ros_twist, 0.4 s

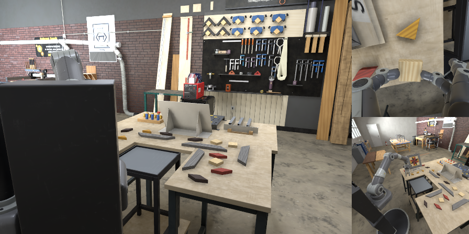R 728 119 72, -4 -3 -100, -76 -65 5, 47, tips 0 -37 160, 30 103 172, 0 34 161, -30 103 172. Base. Camera -585 -112 543, 95 -22 -24, -22 -97 1

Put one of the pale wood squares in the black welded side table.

twist: {linear: {x: -0.105, y: -0.206, z: -0.002}, angular: {x: 0.00, y: -0.02, z: 0.21}}
gripper: {position: 0.044}
thumb: {thumb_x: 0.000, thumb_y: -0.003, thumb_z: -0.001}
index: {index_x: 0.000, index_y: 0.010, index_z: -0.007}
middle: {middle_x: 0.000, middle_y: 0.003, middle_z: 0.000}
ring: {ring_x: 0.000, ring_y: 0.013, ring_z: -0.007}
cmd_vel: {linear: {x: 0.000, y: 0.000}, angular: {z: 0.000}}
